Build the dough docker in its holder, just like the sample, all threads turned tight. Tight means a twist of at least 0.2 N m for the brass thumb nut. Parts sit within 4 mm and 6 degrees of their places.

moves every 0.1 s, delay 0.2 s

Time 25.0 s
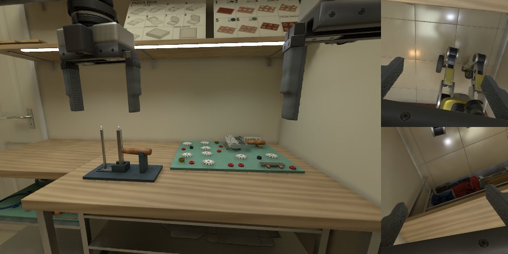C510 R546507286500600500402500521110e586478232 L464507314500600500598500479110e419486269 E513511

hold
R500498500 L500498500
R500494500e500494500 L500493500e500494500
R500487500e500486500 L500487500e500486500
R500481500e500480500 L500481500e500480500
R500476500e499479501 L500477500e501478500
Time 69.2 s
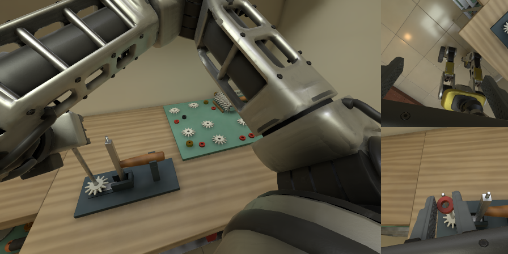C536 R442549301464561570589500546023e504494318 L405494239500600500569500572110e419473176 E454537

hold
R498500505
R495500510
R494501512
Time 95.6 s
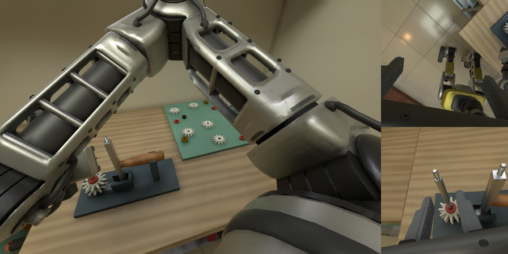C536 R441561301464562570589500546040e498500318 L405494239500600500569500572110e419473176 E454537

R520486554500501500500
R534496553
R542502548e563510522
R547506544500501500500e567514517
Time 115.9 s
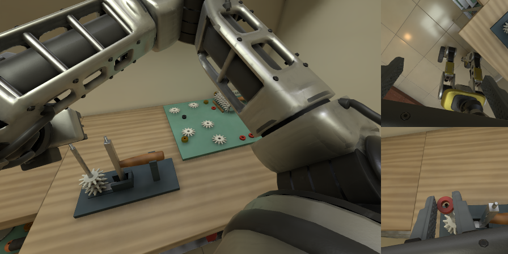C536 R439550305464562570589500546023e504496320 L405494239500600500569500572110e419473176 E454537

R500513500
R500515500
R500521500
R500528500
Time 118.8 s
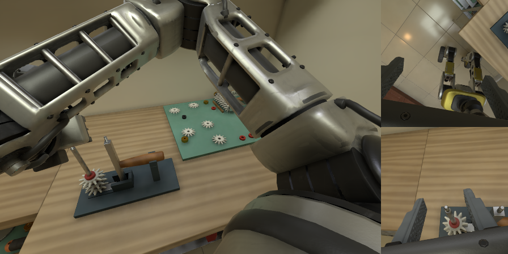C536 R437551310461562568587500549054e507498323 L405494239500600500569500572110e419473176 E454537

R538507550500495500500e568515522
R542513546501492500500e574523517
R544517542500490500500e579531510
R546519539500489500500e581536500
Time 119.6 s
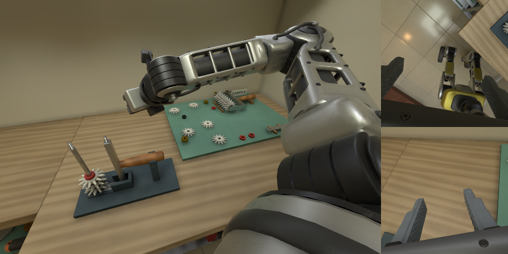C536 R467557350448562559574500567054e565517334 L405494239500600500569500572110e419473176 E454537

R550525533500492500500
R550525532500492500500
R549526531501492500500
R549526530501493500500e522519471
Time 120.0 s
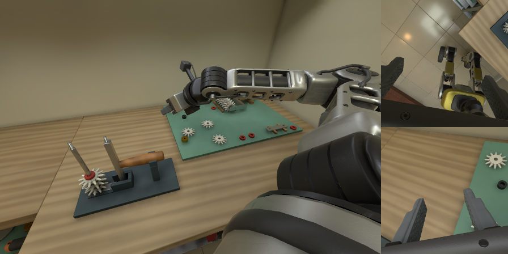C536 R487567364440562551565500576054e590534321 L405494239500600500569500572110e419473176 E454537

R548525528500493500500e515517477
R541521524500494500500
R533518519501495499500
R526515515501496499500
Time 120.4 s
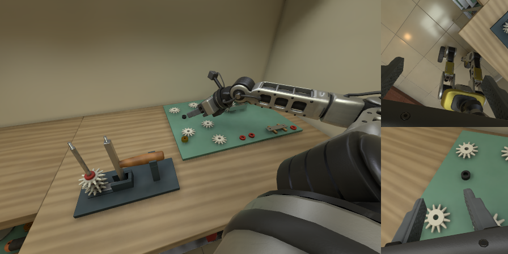C536 R508578377435562544557501582054e601543309 L405494239500600500569500572110e419473176 E454537

R520511511
R512506506500499500500
R504502502500499500500
hold
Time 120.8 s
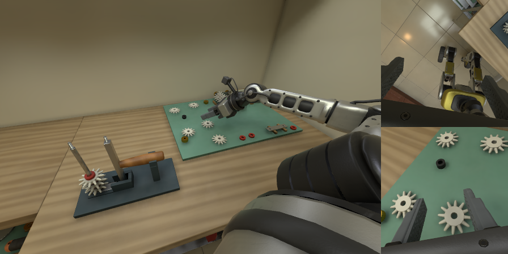C536 R520585384433561541552500585054e602545306 L405494239500600500569500572110e419473176 E454537

hold
R500505500
R500510499
R500517499500501500500
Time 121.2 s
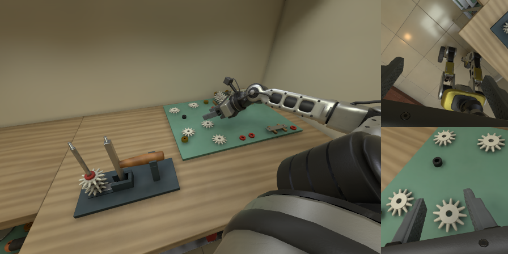C536 R521585385432561540551500586054e602545306 L405494239500600500569500572110e419473176 E454537

R500520499
R500518500e498493505
R500513500e498492505
R500507500e499494503
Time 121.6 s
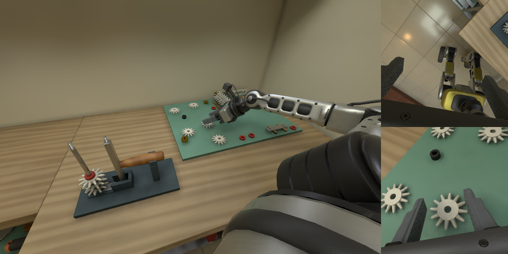C536 R521591384433561541552500585054e602545306 L405494239500600500569500572110e419473176 E454537

R500503500e500496501
hold
hold
R500500500
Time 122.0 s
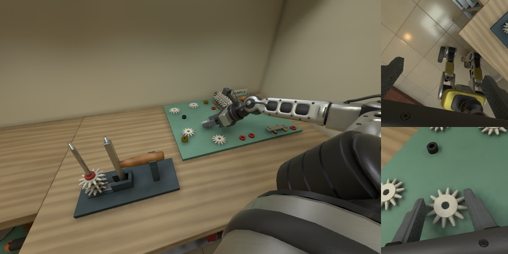C536 R521595385433561541552500585054e601542308 L405494239500600500569500572110e419473176 E454537

R500500500500500500473
hold
hold
hold
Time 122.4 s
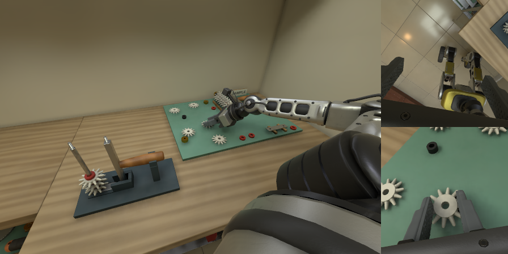C536 R521595385433561541552500585032e601542308 L405494239500600500569500572110e419473176 E454537

hold
R500500500500500500493
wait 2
R499493499
R497486498
R491476492500501499500
R482469484500503500500
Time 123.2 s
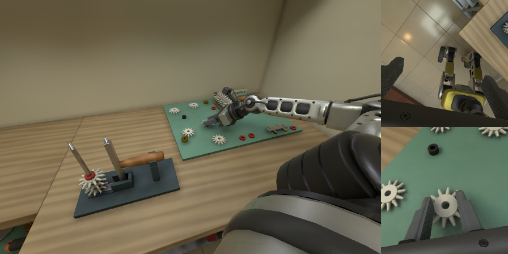C536 R520593384433561541552500585032e602542307 L405494239500600500569500572110e419473176 E454537

R472468475500504500500e503495497
R464470468500505500500e500499501
R459471465499506500500e493499510
R457470464500507501500
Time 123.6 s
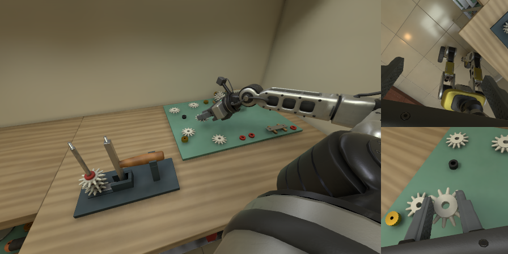C536 R512581376435562544556500583032e603539306 L405494239500600500569500572110e419473176 E454537

R458471463500507500500
R458471462500508500500
R458472462499508501500
R458473462499508501500
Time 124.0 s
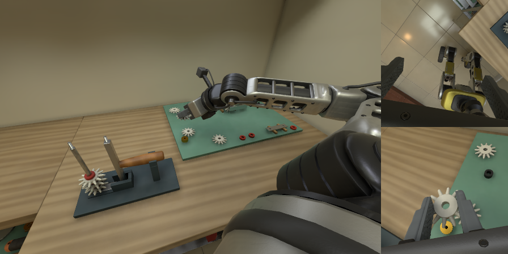C536 R494569360440562550564499577032e598537313 L405494239500600500569500572110e419473176 E454537

R459474461499508500500e443468540
R459474460500509500500e431460536
R460476459500510500500e421455527
R460478457500510500500e416456517
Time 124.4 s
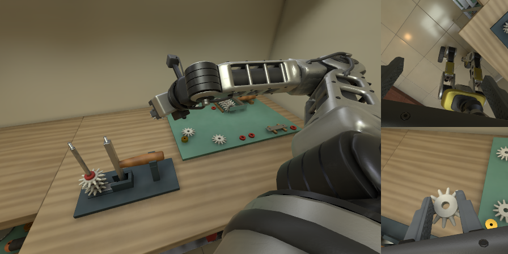C536 R476557344446562557572500569032e580527329 L405494239500600500569500572110e419473176 E454537

R459479456500508500500e414460504
R459481454500505500500e419465493
R461485451500503500500e424471484
R464490450500503500500e429477477
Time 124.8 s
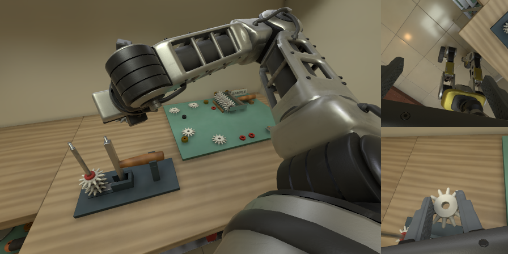C536 R459548325453561564581500559032e545509336 L405494239500600500569500572110e419473176 E454537

R470499452500503500500e438483473
R478506458500502500500e452482469
R487509470500501500500e469486476
R495509482499501500500
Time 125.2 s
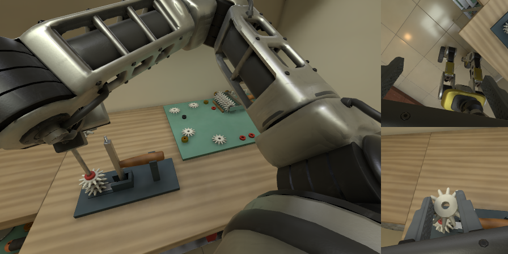C536 R446545305457562566583500555032e515499327 L405494239500600500569500572110e419473176 E454537

R499506492
hold
hold
hold
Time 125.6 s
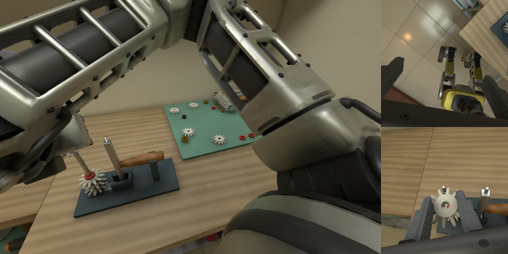C536 R443548298458562566584500554032e505495320 L405494239500600500569500572110e419473176 E454537

R496500507
R491501513
R489502517
R489502516
R492501512
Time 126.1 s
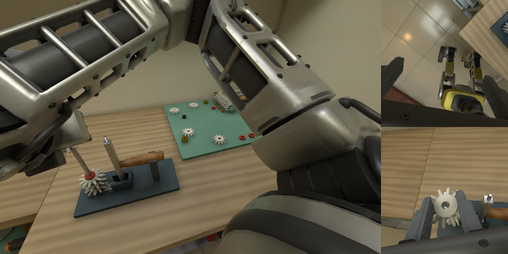C536 R441548302458562566584500554032e506496321 L405494239500600500569500572110e419473176 E454537

R495502508
R498506504
R499511501
R500513499
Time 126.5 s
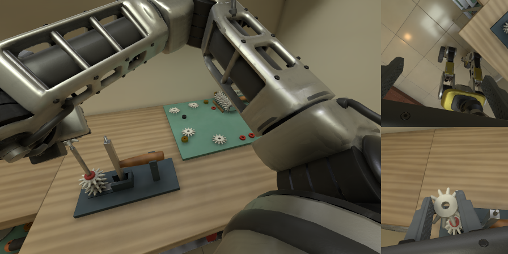C536 R438549306458562566584500554032e507498323 L405494239500600500569500572110e419473176 E454537

R500515499
R500520500e494506500
R500526500
R500532500
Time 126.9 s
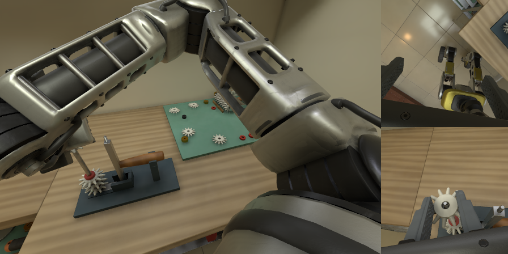C536 R438555306458562566584500554032e506501323 L405494239500600500569500572110e419473176 E454537

R500537500
R500536500
R500531500
R500522500
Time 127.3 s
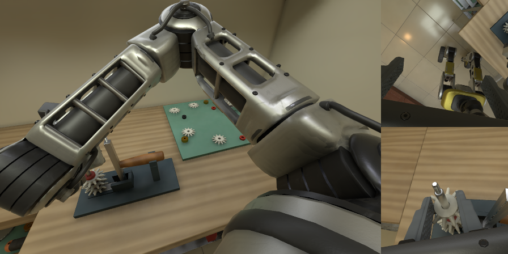C536 R438569306458562566584500554032e501507324 L405494239500600500569500572110e419473176 E454537

R500513500
R500505500
hold
R500500500
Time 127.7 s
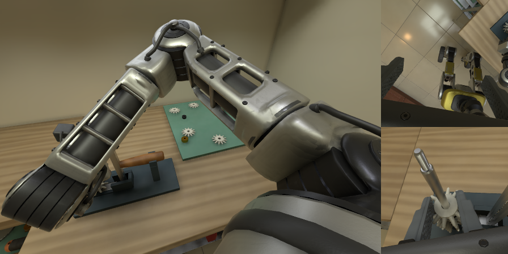C536 R438578306457562566584500554032e498513324 L405494239500600500569500572110e419473176 E454537

hold
R500500500501500500510
R500500500501500500509
hold
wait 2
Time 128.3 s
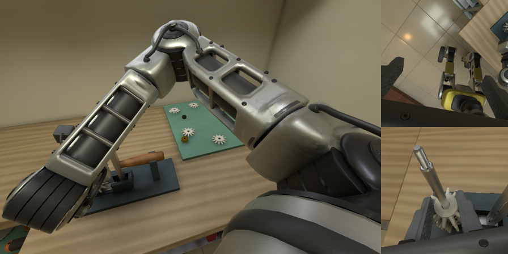C536 R438578306457561566584500554032e498513324 L405494239500600500569500572110e419473176 E454537

hold
R500499500
R500493500e502493499
R500484500e505487499
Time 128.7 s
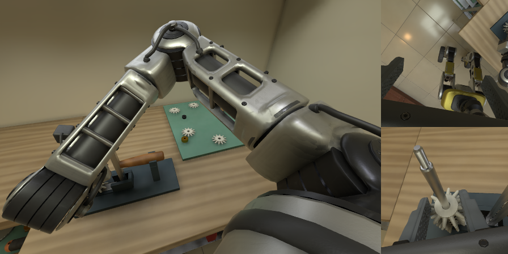C536 R438578306457561566584500554041e498513324 L405494239500600500569500572110e419473176 E454537

R500469500e510481500
R500456501e515476500
R501445503e521471500
R503442508499500500496e527472502
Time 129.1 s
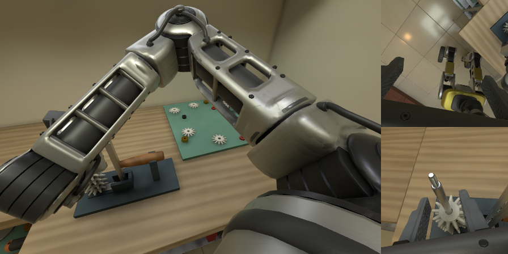C536 R438568306457561566584500554041e500509323 L405494239500600500569500572110e419473176 E454537

R510460526499497500500
R519484545500494500500
R529502554500493500500
R536508552500492500500e575521522
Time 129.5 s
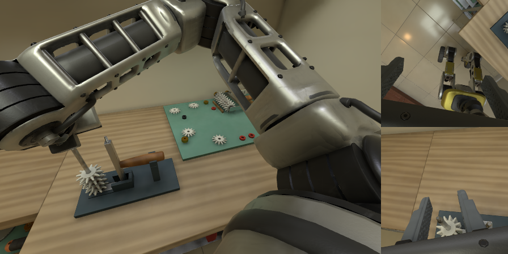C536 R441549314456562565582500557037e513499326 L405495239500600500569500572110e419473177 E454537

R543513546501492500500e580525514
R548514540501493501500e583531505
R552516535500494500500e584537495
R555516532500494500500e583542482
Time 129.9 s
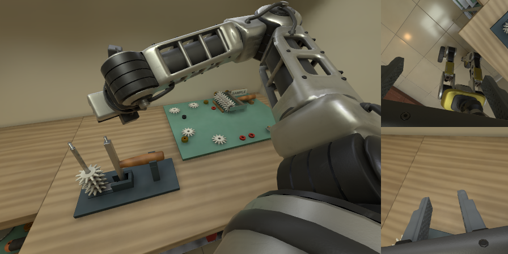C536 R456553335448562559575500566037e544507336 L405494239500600500569500572110e419473176 E454537

R557517528500493500500
R558518524500492500500
R559519522500491500500
R559519520500491500500
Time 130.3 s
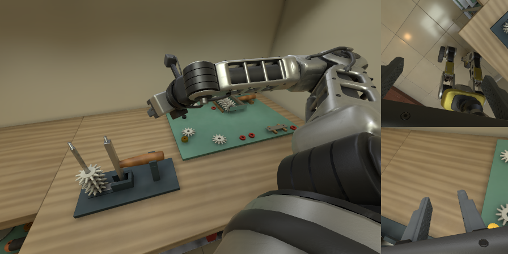C536 R480559348442561554568500573037e579525329 L405494239500600500569500572110e419473176 E454537

R560519517500491500500e541541436
R561519515500491499500e530533439
R562519514501491499500e520525445
R562520512501492499500e513518453
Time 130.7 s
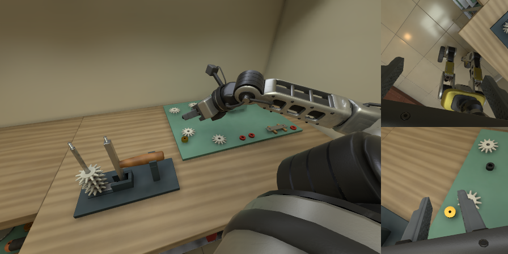C536 R505568356435561545558501582037e603545304 L405494239500600500569500572110e419473176 E454537

R562520510500492500500e507516462
R561519509500492500500e502515471
R561520508500492500500e499514480
R559520507501492499500e498511487
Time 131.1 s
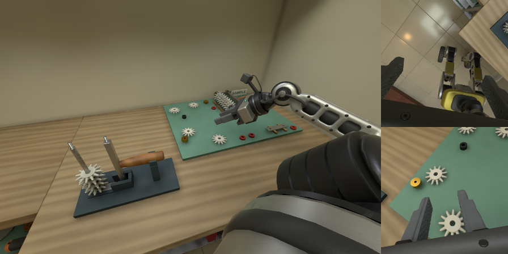C536 R531576361431561538548501588037e610554283 L405494239500600500569500572110e419473176 E454537

R552517506501493499500e498508494
R542513504500495499500e499504499
R533511503500496499500
R525508502500497499500
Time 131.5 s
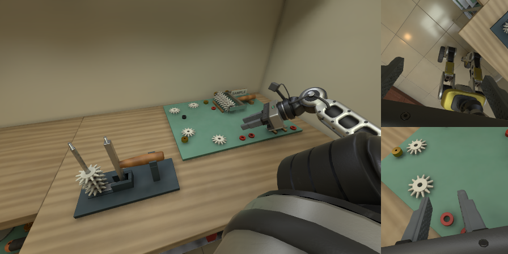C536 R555583364427561531539500592037e609560277 L405494239500600500569500572110e419473176 E454537

R513504502
R504502501
R500501500500500500500
R500500500
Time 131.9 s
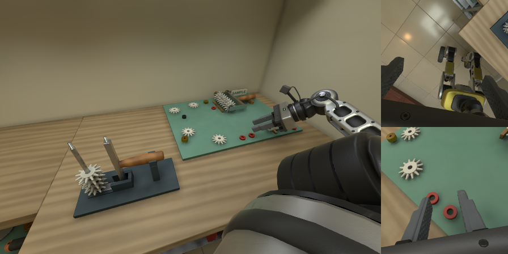C536 R564586364426562528536500593037e609560277 L405494239500600500569500572110e419473176 E454537

R500500500
R500504500
R499510501
R499516501
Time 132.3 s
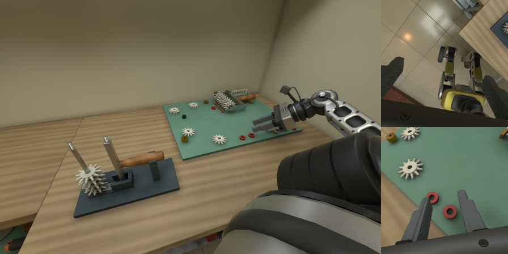C536 R564586364426561528536500593037e609560277 L405494239500600500569500572110e419473176 E454537

R499520501
R500518500
R501513500
R501507500e497506500
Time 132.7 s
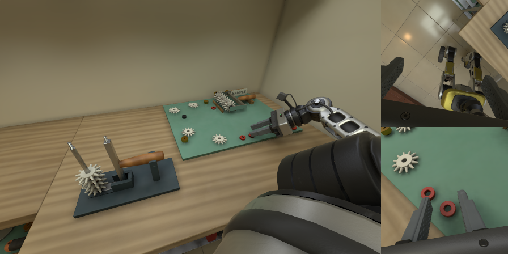C536 R563593365426561528535500594037e608561277 L405494239500600500569500572110e419473176 E454537

R500504500e498504500
Re499501500
hold
hold
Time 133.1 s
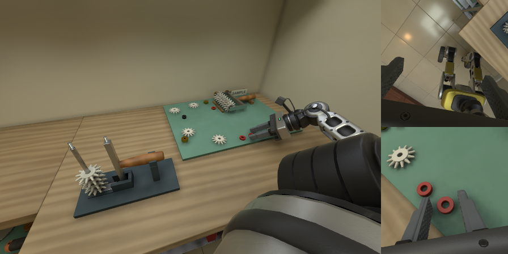C536 R563596365426561528536500593037e607563277 L405494239500600500569500572110e419473176 E454537

R500500500500500500480
hold
hold
hold
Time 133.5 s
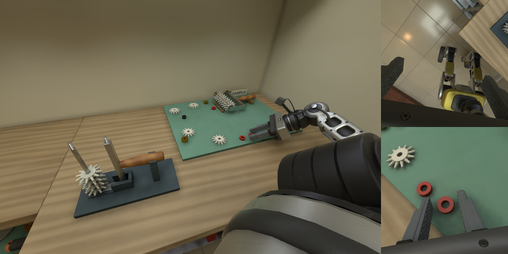C536 R563596365426562528536500593023e607563277 L405495239500600500569500572110e419473176 E454537

hold
R500500500500500500493
R500500500500500500504
hold
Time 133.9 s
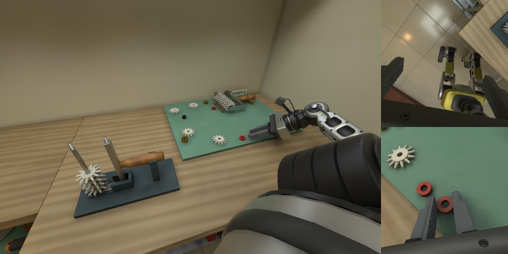C536 R563596365426562528535500593022e607563277 L405494239500600500569500572110e419473176 E454537

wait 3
R499493500
R497485500
R487475499500502500500
R476468497500504500500e504492498
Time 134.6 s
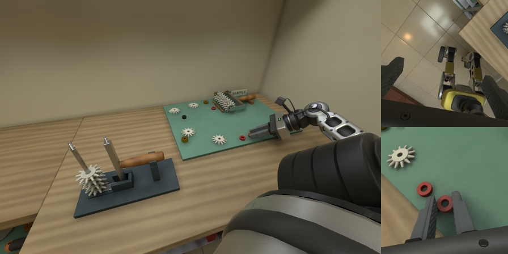C536 R563595365426561528536500593022e608563277 L405494239500600500569500572110e419473176 E454537

R462466495500505500500e504492499
R452468494500506500500e503491503
R446469492500507500500e503488508
R444469491500507501500e503485513
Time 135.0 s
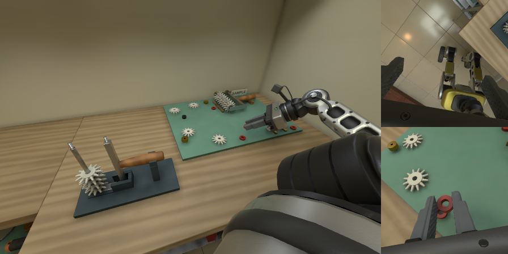C536 R554583364428562532540500592022e609559277 L405494239500600500569500572110e419473176 E454537

R444470490500508501500e501482521
R444470489500508501500e498482528
R443471487500508501500e492481538
R443471486499509500500e488479547
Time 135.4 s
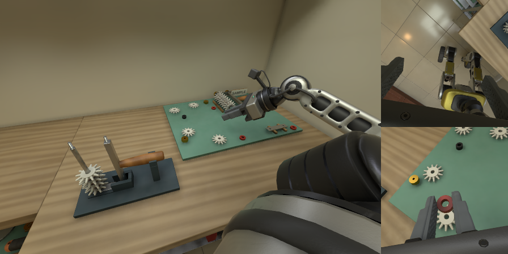C536 R530570360432562539550500587022e610553283 L405494239500600500569500572110e419473176 E454537

R444473485499510500500e480476554
R444474484500510501500e469473559
R445475481500511501500
R445477479500511501500
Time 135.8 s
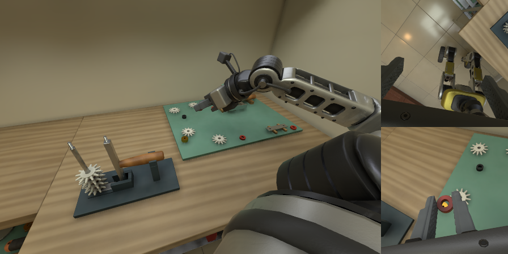C536 R506558354438562547560500580022e605544302 L405494239500600500569500572110e419473176 E454537

R445479476500511501500
R445481473499510500500
R446484469499509500500
R447488465500508500500e413457520
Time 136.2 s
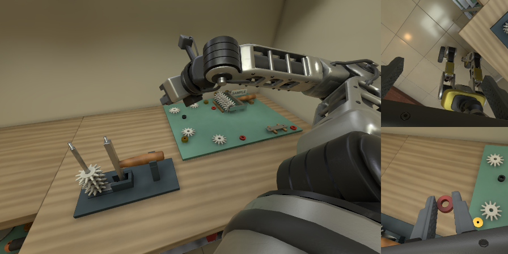C536 R483548345445561557572500570022e583527327 L405494239500600500569500572110e419473176 E454537

R449493460500507501500e412461506
R452496456500507501500e414467495
R458502452500508500500e414476485
R463507450500508500500e418481475
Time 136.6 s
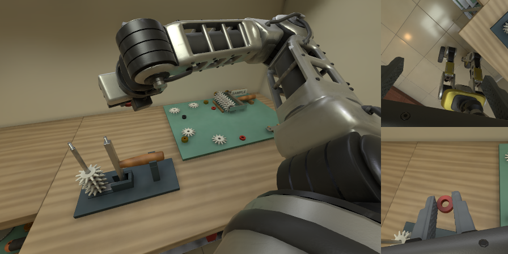C536 R461543330453562563580500560022e547509336 L405494239500600500569500572110e419473176 E454537

R471512451500507500500e433478468
R479513457500506500500e449474463
R487511470500504500500e467481470
R493508481499502500500e481488479
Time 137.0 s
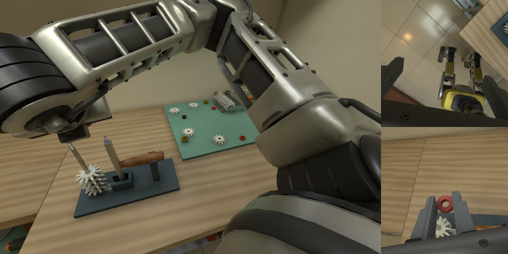C536 R445545310460561568586500550022e513499327 L405494239500600500569500572110e419473176 E454537

R497505491499501500500
hold
hold
hold
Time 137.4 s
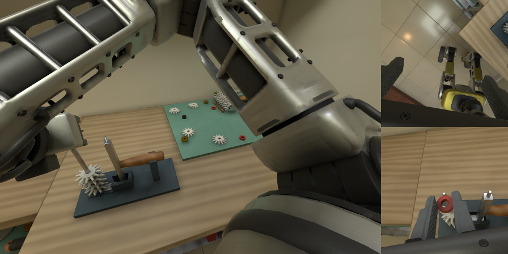C536 R441549301463561570589500546022e503493317 L405494239500600500569500572110e419473176 E454537

R498500504
R496501508
R494502511
R494502511
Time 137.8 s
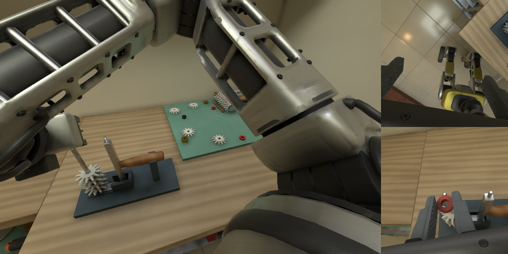C536 R441549302463562570589500546022e503493317 L405494239500600500569500572110e419473176 E454537

R496501508
R498502505
R499506502
R499510501
